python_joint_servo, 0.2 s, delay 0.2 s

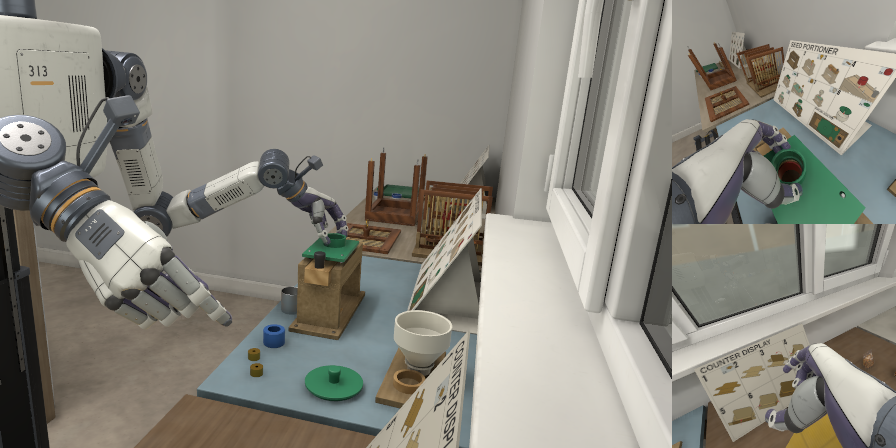R joints 75 79 -87 124 30 -51 128, 568 -312 355, 50 50 -71, 71 -71 0, 40, tips 15 9 124, 15 85 125, 6 44 74, -10 40 66, -22 39 59. L joints -2 17 16 117 -4 -79 72, 495 440 194, 45 -14 -88, -30 -95 0, 49, tips 16 -12 124, 24 -75 125, 6 -76 126, -10 -43 55, -22 -42 50. Torso joints 808. Base. Camera 818 -763 585, -25 93 -28, 96 27 5
right.servo_j([1.314, 1.376, -1.510, 2.161, 0.532, -0.891, 2.236])
right.gripper.move(0.040)
right.move_thumb(0.015, 0.009, 0.124)
right.move_index(0.015, 0.085, 0.125)
right.move_middle(0.006, 0.044, 0.074)
right.move_ring(-0.010, 0.040, 0.066)
right.move_little(-0.022, 0.039, 0.059)
left.servo_j([-0.043, 0.299, 0.287, 2.046, -0.069, -1.384, 1.249])
left.gripper.move(0.049)
left.move_thumb(0.016, -0.012, 0.124)
left.move_index(0.024, -0.075, 0.125)
left.move_middle(0.006, -0.076, 0.126)
left.move_ring(-0.010, -0.043, 0.055)
left.move_little(-0.022, -0.042, 0.050)
torso.move(0.808)
base.move(0.000, 0.000, 0.000)

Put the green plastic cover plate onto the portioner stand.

right.move_middle(0.006, 0.043, 0.074)
right.move_little(-0.021, 0.039, 0.059)
left.servo_j([-0.055, 0.289, 0.284, 2.029, -0.079, -1.352, 1.255])
left.gripper.move(0.030)
left.move_thumb(0.017, -0.025, 0.123)
left.move_index(0.023, -0.070, 0.125)
left.move_middle(0.006, -0.070, 0.124)
